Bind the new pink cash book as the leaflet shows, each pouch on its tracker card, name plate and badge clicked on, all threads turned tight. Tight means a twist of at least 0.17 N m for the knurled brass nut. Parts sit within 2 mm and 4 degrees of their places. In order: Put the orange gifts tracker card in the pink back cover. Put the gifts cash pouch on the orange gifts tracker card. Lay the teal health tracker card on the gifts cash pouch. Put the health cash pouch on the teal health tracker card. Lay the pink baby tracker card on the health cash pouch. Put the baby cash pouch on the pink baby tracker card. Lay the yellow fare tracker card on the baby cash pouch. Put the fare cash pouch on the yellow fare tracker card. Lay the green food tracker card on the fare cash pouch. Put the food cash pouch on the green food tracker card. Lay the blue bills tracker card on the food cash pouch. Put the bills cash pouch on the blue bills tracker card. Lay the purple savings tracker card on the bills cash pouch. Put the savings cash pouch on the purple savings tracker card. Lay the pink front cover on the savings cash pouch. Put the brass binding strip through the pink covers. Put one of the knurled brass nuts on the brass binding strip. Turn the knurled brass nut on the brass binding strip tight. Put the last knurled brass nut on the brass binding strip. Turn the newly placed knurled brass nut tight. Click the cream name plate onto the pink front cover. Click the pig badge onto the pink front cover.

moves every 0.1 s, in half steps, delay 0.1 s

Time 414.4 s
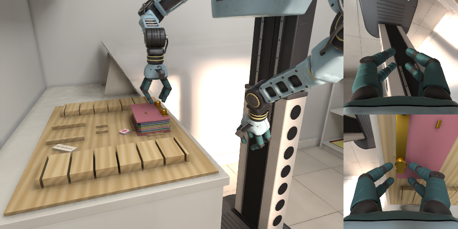C520 R482566470497600506409500458031t519477631i519524631m481524631r481477631e477489539 L567598438512588545438471573019t519518631i519482631m481482631r481518631e581504355

R488500486500376500500
R492502489500402500500
R497500494500440500500
R500500498500470500500
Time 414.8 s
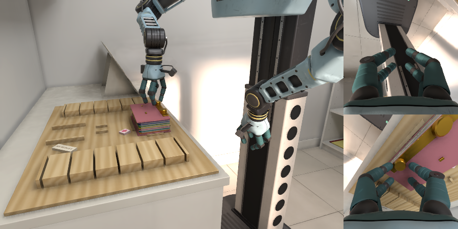C520 R479567468494600503457500410031t519477631i519524631m481524631r481477631e474486537 L567598438512588545438471573019t519518631i519482631m481482631r481518631e581504355

hold
hold
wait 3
R502502502
hold
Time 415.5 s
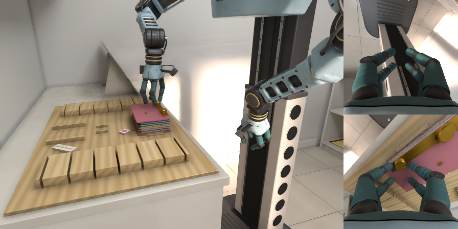C520 R479567467494600502464500407031t519477631i519524631m481524631r481477631e474485537 L567598438512588545438471573019t519518631i519482631m481482631r481518631e581504355

hold
hold
R502500502500502500500t500504500i500495500m500496500r500504500
R502500502500508500500
R503500504500524500500t500504500i500495500m500496500
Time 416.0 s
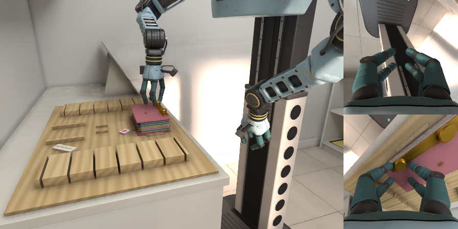C520 R479567468494600502464500407029t519478631i519523631m481523631r481477631e474485537 L567598438512588545438471573019t519518631i519482631m481482631r481518631e581504355

R505500507500544500500t500504500i500495500m500496500r500504500
R508500511500580500500t500502500i500499500m500496500r500504500
R514500514500614500500t500499500i500501500m500496500
R518500513500636500500t500502499i500495498m500497499r500502499
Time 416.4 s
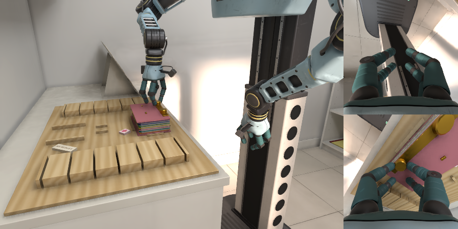C520 R480567469495600504437500422022t519481631i519520632m481518631r481482631e475487538 L567598438512588545438471573019t519518631i519482631m481482631r481518631e581504355

R522500511500646500500t500508498i500486496m500491497r500509497
R523500506500648500500t500513496i500480493m500485494r500515494
R523498502500648500500t500513495i500479491m500485493r500515493
R524498498500648500500t500514495i500479491m500488495r500512495
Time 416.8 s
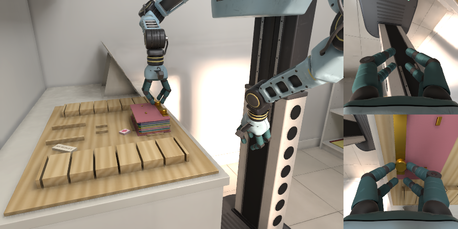C520 R483567470499600507401500484019t519482631i519518631m481510628r481489628e478490540 L567598438512588545438471573019t519518631i519482631m481482631r481518631e581504355

R523496494500650500500m500493497r500507497
R520496489500650500500
R518496485500650500500
R514496484500648500500
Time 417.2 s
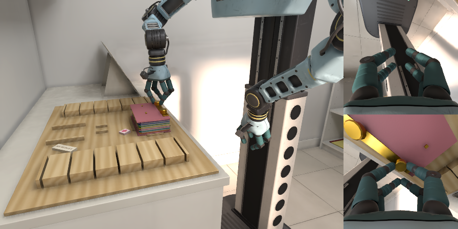C520 R486567469505600505423500564018t519483631i519518631m481506627r481494627e481494541 L567598438512588545438471573019t519518631i519482631m481482631r481518631e581504355

R509498482498648500500
R505498479498650502500
R501496480500650502500
R495496481500650500500
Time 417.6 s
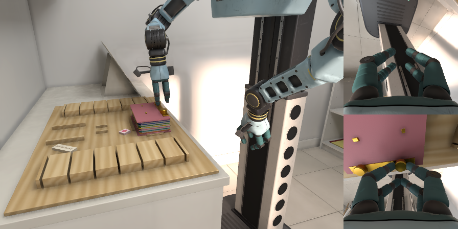C520 R488568466507600499509500600018t519483631i519517631m481506627r481494627e486500541 L567598438512588545438471573019t519518631i519482631m481482631r481518631e581504355

R491496481500650500500
R487496484500650500500
R484496488500648502500
R483498493500648502500
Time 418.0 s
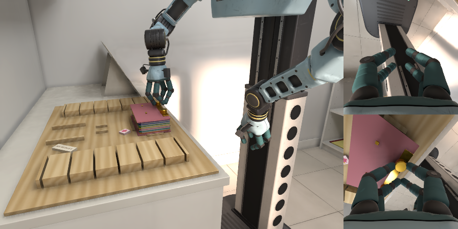C520 R486567462504600495581500558018t519483631i519517631m481506627r481494627e491505541 L567598438512588545438471573019t519518631i519482631m481482631r481518631e581504355

R481496497500648502500
R480496501500650500500
R481496507500650500500
R482498511500650500500
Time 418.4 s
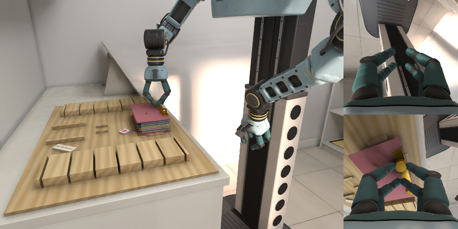C520 R482567462499600493597500477018t519483631i519517631m481506627r481494627e497510540 L567598438512588545438471573019t519518631i519482631m481482631r481518631e581504355

R484498515500646502500
R490496514500626502500
R494496513500598502500
R497496509500560500500
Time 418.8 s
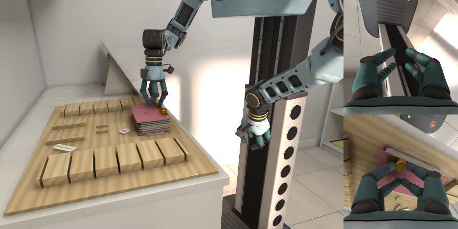C520 R480567463494600496558500418018t519483631i519517631m481506627r481494627e503513539 L567598438512588545438471573019t519518631i519482631m481482631r481518631e581504355

R499498506500530500500
hold
R502496502
hold
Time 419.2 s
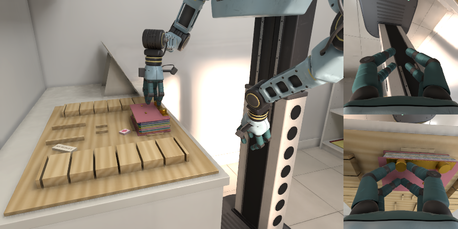C520 R479568464493600497534500406018t519483631i519517631m481506627r481494627e506515539 L567598438512588545438471573019t519518631i519482631m481482631r481518631e581504355

hold
hold
hold
R502494502
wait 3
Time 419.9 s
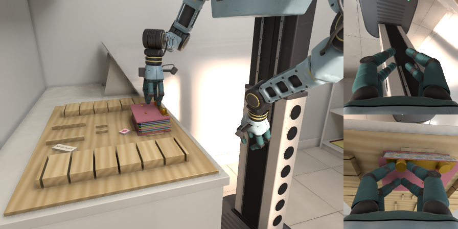C520 R479567464493600497534500406018t519483631i519517631m481506627r481494627e506515539 L567598438512588545438471573019t519518631i519482631m481482631r481518631e581504355

R504494499500494500500t500510497i500484494m500495498r500505498
R504492499500486500500t500503499i500494498m500498499r500502499
R506492497500468500500t500499500i500501500m500501500r500499500
R505494495500448500500t500497500i500503500m500503500r500497500
R509496491500414500500t500496499i500504499m500505500r500495500
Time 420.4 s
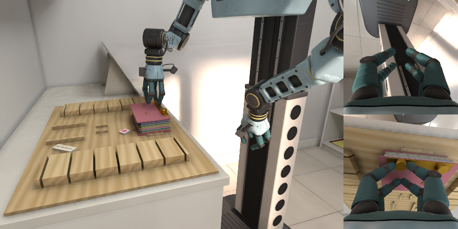C520 R479567464493600497541500409021t519482631i519519631m481507627r481493627e505515539 L567598438512588545438471573019t519518631i519482631m481482631r481518631e581504355

R512500488502386500500t500494499i500506499m500511502r500489502
R516500487500366498500t500496500i500503500m500512503r500488503
R521500491500356498500m500511503r500489503
R524500496500354498500
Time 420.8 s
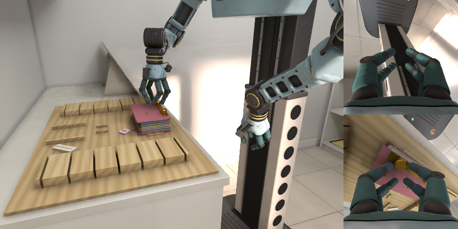C520 R481566462496600494584500446031t519477630i519524631m481515629r481484628e499511540 L567598438512588545438471573019t519518631i519482631m481482631r481518631e581504355

R524498500500352500500m500505501
R523498504500352500500m500503501r500497501
R522498509500352500500
R518500513500354498500
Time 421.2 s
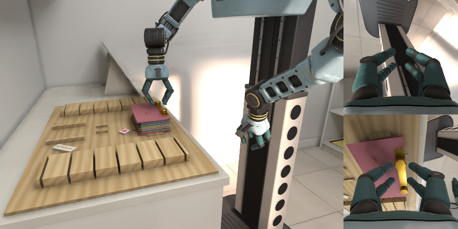C520 R485566462503600494593500538031t519476631i519524631m481523631r481478630e490504541 L567598438512588545438471573019t519518631i519482631m481482631r481518631e581504355

R517500516500354498500
R513498518500354498500
R509498521500352500500
R506498523500352500500
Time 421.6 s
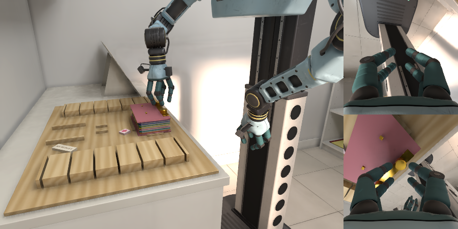C520 R488566464507600498543499590031t519476631i519524631m481523631r481477631e487501541 L567598438512588545438471573019t519518631i519482631m481482631r481518631e581504355

R500498522500352498500
R495498521500354498500
R491500520500354498500
R486500516500352500500
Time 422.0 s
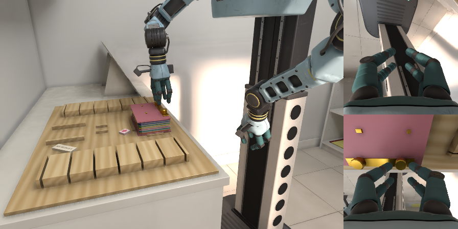C520 R488566468507600504461499592031t519476631i519524631m481523631r481477631e483496541 L567598438512588545438471573019t519518631i519482631m481482631r481518631e581504355

R484500515500352500500
R481498509500352500500
R481498505500354500500
R480498501500354500500
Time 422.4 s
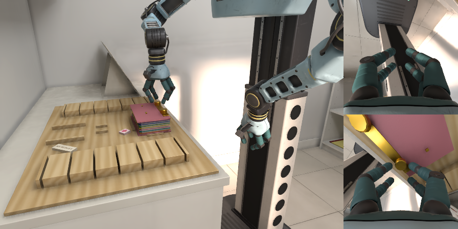C520 R485566470501600508402500521031t519476631i519524631m481523631r481477631e478491540 L567598438512588545438471573019t519518631i519482631m481482631r481518631e581504355

R481500497500352498500
R482500491500352498500
R484498488500356500500
R488500488500376500500
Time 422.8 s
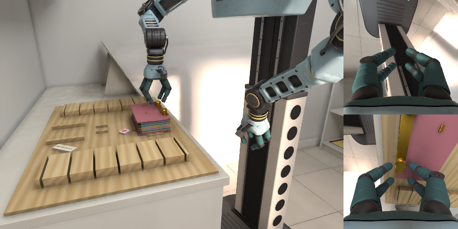C520 R481566470496600507414500449031t519476631i519524631m481523631r481477631e476488539 L567598438512588545438471573019t519518631i519482631m481482631r481518631e581504355

R492500489500404500500
R497502492500440500500
hold
R502502500
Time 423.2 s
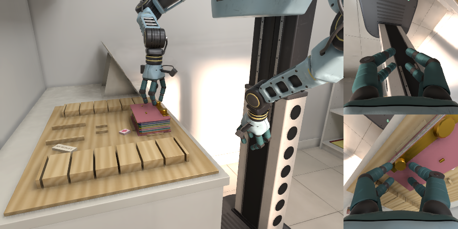C520 R479567468493600503461500408031t519476631i519524631m481523631r481477631e474486537 L567598438512588545438471573019t519518631i519482631m481482631r481518631e581504355

hold
hold
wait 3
R500500500
hold
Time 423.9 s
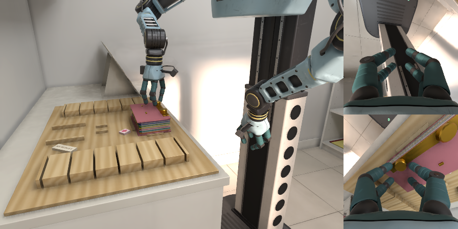C520 R479567468493600503463500407031t519476631i519524631m481523631r481477631e474486537 L567598438512588545438471573019t519518631i519482631m481482631r481518631e581504355

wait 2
R502500502500502500500t500504500i500495500m500495500r500504500
R503500504500506500500
R503500506500522500500t500504500i500495500m500495500r500504500
R505500507500544500500t500504500i500495500m500495500r500504500
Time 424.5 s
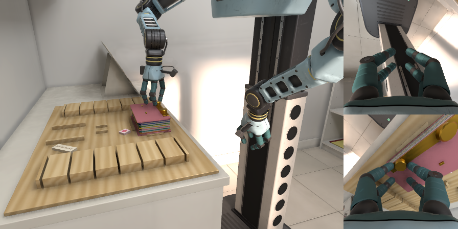C520 R479567468494600503461500408025t519479631i519520631m481520631r481479631e474486537 L567598438512588545438471573019t519518631i519482631m481482631r481518631e581504355

R510500511500582500500t500504500i500499500m500496500r500504500
R514500514500614500500t499500500i500498499m500499500r500501500
R516500514500636500500t500504499i500491497m500493498r500506498
R520500511500644500500t500509497i500483494m500487495r500513495
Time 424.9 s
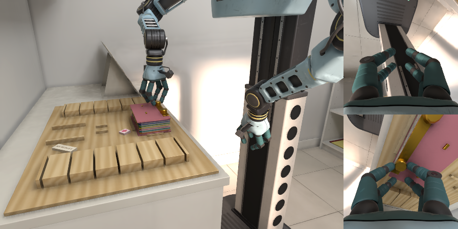C520 R481567470496600506417500445022t518481631i519519631m481516631r481483631e476488539 L567598438512588545438471573019t519518631i519482631m481482631r481518631e581504355

R523500506500648500500t500513495i500479491m500483492r500517492
R525498502500648500500r500513494
R524498498500648500500t500514495i500479492m500491496r500509497
R523496492500648500500r500508497
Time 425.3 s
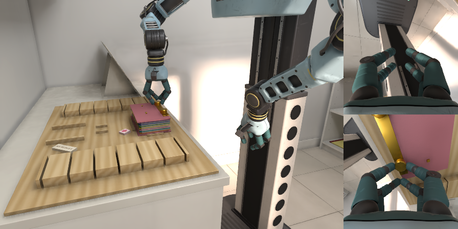C520 R485568471502600507404500526018t518482631i519517631m481505626r481493627e479492540 L567598438512588545438471573019t519518631i519482631m481482631r481518631e581504355

R520496489500650500500
R518496485500650500500
R513498482500650500500
R509498480500648500500
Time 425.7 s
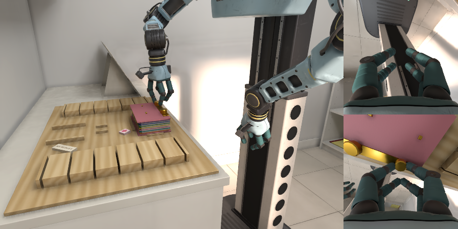C520 R488568468507600503457500590018t518483631i519517631m481505627r481494627e483496541 L567598438512588545438471573019t519518631i519482631m481482631r481518631e581504355

R505498479500648500500
R499496480500648500500
R495496481500648502500
R491498483500650502500
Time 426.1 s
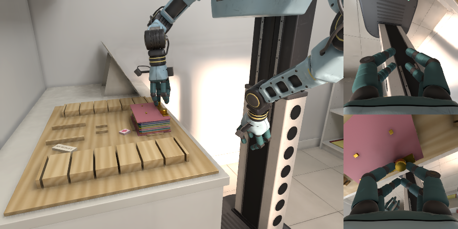C520 R488568464507600497540500592018t518482631i519517631m481505627r481494627e487501541 L567598438512588545438471573019t519518631i519482631m481482631r481518631e581504355

R487498484500650502500
R484498488500650500500
R483496493500648500500
R481496497500648500500
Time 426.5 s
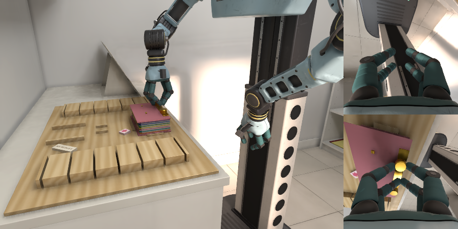C520 R485568462503600493596500530018t518483631i519517631m481505627r481494627e492506541 L567598438512588545438471573019t519518631i519482631m481482631r481518631e581504355

R480496501500648502500
R481496507500648502500
R482496511500650502500
R484498515500646500500i499479490
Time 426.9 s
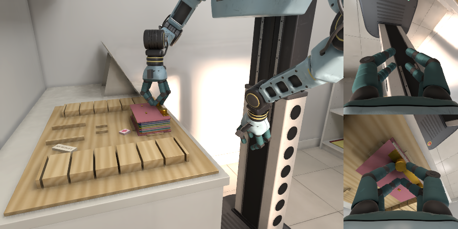C520 R481568462496600494585500447018t518483631i519517632m481505627r481494627e499511541 L567598438512588545438471573019t519518631i519482631m481482631r481518631e581504355

R490498516500626500500i499479490
R494498513502598500500i499479490
R497496509502560500500i499479491
Ri499479491
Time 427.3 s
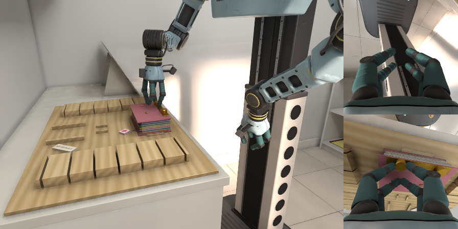C520 R479568464494600497542500409018t518483631i519517631m481505627r481494627e505514539 L567598438512588545438471573019t519518631i519482631m481482631r481518631e581504355

R500496502500510502500i499479491
R502496502i499479491
Ri498479491
Ri498479491
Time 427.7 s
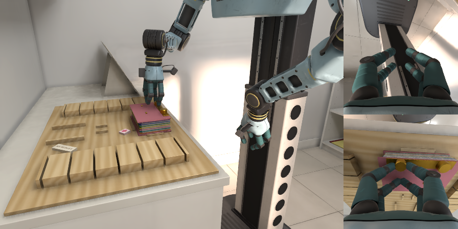C520 R479568465493600498534500406018t518483631i519517631m481505627r481494627e506515539 L567598438512588545438471573019t519518631i519482631m481482631r481518631e581504355

R502496502500496500500t500507498i499489496m500496498r500504498
R502494500500492500500t500499500i500499500m500499500r500499500
R504492497500478500500t500498500i500502500m500502500r500498500
R505494495500460500500t500496500i500504500m500504500r500496500
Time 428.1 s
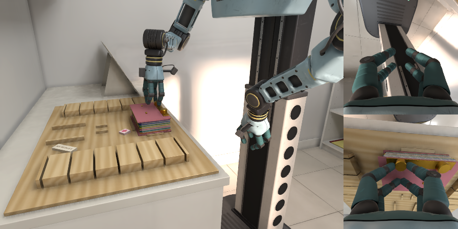C520 R479567464493600497539500408022t518481631i519519632m481506628r481492627e505515539 L567598438512588545438471573019t519518631i519482631m481482631r481518631e581504355

R507496493500432500500t500494499i500505499m500511501r500491501
R513498490502398500500t500494500m500513503r500489503
R514498488500374500500t500498500m500512503r500489503
R518500489500360500500i500501500m500509503r500492503
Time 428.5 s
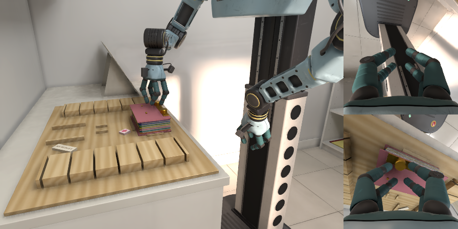C520 R480567463494600495572501431032t518475631i519523631m481516629r481484629e502513540 L567598438512588545438471573019t519518631i519482631m481482631r481518631e581504355

R521500493500356498500
R524500498500354500500r500497501
R523498504500352500500m500502500
R522498509500352500500
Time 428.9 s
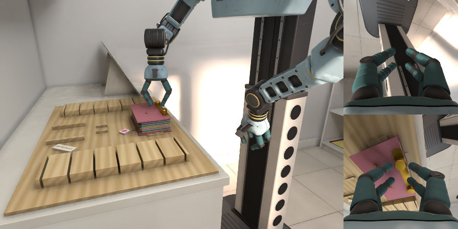C520 R484567462500600493600501506032t518476631i519524631m481522631r481478631e494507541 L567598438512588545438471573019t519518631i519482631m481482631r481518631e581504355

R520498511500352500500r500499500
R518500513500354500500
R515500518500354500500
R511500520500354500500
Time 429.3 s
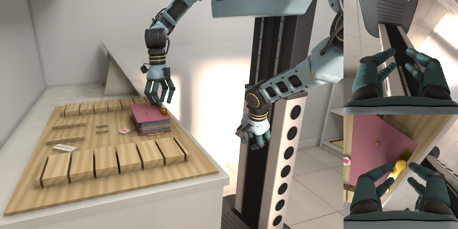C520 R487567464506600496552500585031t518476631i519524631m481523631r481477631e488501542 L567598438512588545438471573019t519518631i519482631m481482631r481518631e581504355

R507498521500352500500
R502498522500352500500
R498498523500352500500
R493498519500354500500
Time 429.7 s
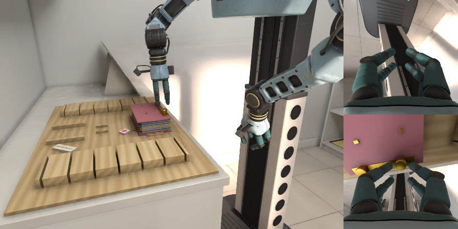C520 R488567468507600502470500595031t518476631i519524631m481524631r481477631e483496541 L567598438512588545438471573019t519518631i519482631m481482631r481518631e581504355

R489498518502354500500
R486500514502354500500
R484500513500352500500
R481500507500352500500
